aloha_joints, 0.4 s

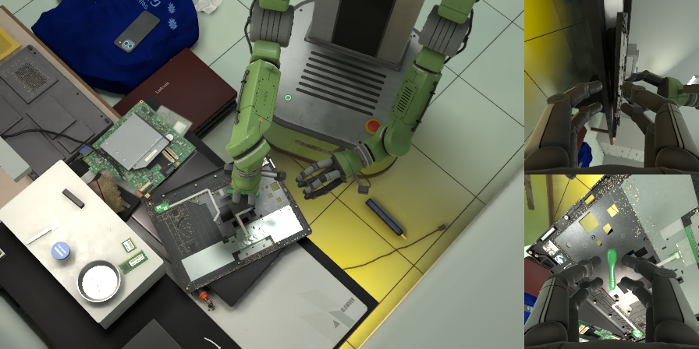R joints -11 13 4 76 143 113 140, 502 -120 59, 0 0 -100, 97 23 0, 28, tips 19 -22 146, 18 22 147, -18 21 146, -18 -22 146. L joints -6 -25 35 31 142 -57 47, 430 13 32, 72 -67 -20, 14 -14 98, 28, tips 18 22 146, 18 -22 147, -18 -22 147, -18 22 147. Torso joints 391. Camera 1100 86 1671, -37 -11 -92, -35 94 3
[-0.098, -0.433, 0.611, 0.545, 2.485, -0.988, 0.827, 0.22, 0.018, 0.022, 0.146, 0.018, -0.022, 0.147, -0.018, -0.022, 0.147, -0.018, 0.022, 0.147, -0.184, 0.232, 0.063, 1.323, 2.489, 1.977, 2.440, 0.22, 0.019, -0.022, 0.146, 0.018, 0.022, 0.147, -0.018, 0.021, 0.146, -0.018, -0.022, 0.146, 0.391]

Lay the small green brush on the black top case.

[-0.098, -0.433, 0.612, 0.545, 2.485, -0.988, 0.827, 0.22, 0.018, 0.022, 0.147, 0.018, -0.022, 0.147, -0.018, -0.021, 0.147, -0.018, 0.022, 0.147, -0.184, 0.187, 0.162, 1.419, 2.357, 2.209, 2.309, 0.22, 0.019, -0.021, 0.146, 0.018, 0.021, 0.146, -0.018, 0.021, 0.146, -0.018, -0.022, 0.146, 0.391]
